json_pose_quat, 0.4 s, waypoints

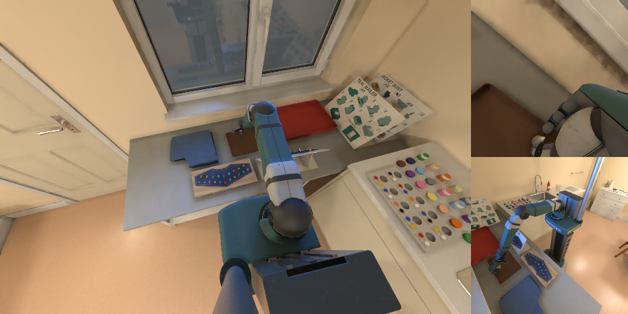R 729 -18 28, 0 0 -100, 100 -5 0, 9, tips 15 30 125, 15 64 125, 6 43 74. Base. Camera 6 160 933, 50 -9 -86, -19 -98 0
{"arm": {"position": [0.729, -0.018, 0.028], "rotation": [0.000, -0.725, -0.689, -0.001], "gripper": 0.009, "thumb": [0.015, 0.030, 0.125], "index": [0.015, 0.064, 0.125], "middle": [0.006, 0.043, 0.074]}, "base": [0.000, 0.000, 0.000]}

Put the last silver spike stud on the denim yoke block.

{"arm": {"position": [0.729, -0.018, 0.018], "rotation": [0.000, -0.724, -0.690, -0.001], "gripper": 0.007, "thumb": [0.015, 0.031, 0.125], "index": [0.015, 0.063, 0.125]}}
